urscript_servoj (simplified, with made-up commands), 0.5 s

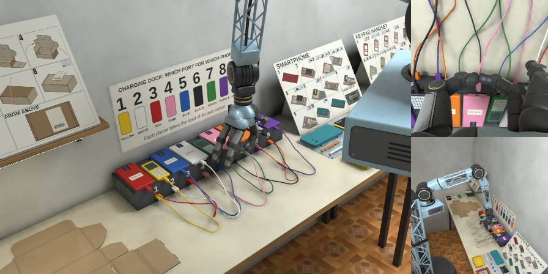R joints 24 66 -1 99 14 16 -113, 637 -250 84, 0 5 -100, 26 96 5, 0, tips 0 -11 159, 30 104 171, 0 7 161, -30 105 171. Torso joints 793. Base. Camera 17 808 822, 52 -71 -48, -83 -55 -8
servoj([0.4171, 1.1552, -0.0192, 1.7288, 0.2433, 0.2842, -1.9689])
rq_move(255)
set_thumb([0.000, -0.011, 0.159])
set_index([0.030, 0.104, 0.171])
set_middle([0.000, 0.007, 0.161])
set_ring([-0.030, 0.105, 0.171])
set_torso([0.793])
set_base([0.000, 0.000, 0.0000])

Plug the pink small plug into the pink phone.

servoj([0.4123, 1.1744, -0.0230, 1.6957, 0.2598, 0.2921, -1.9806])
set_thumb([0.000, -0.007, 0.156])
set_index([0.030, 0.108, 0.169])
set_middle([0.000, -0.001, 0.156])
set_ring([-0.030, 0.107, 0.169])
set_base([0.000, 0.000, 0.0001])
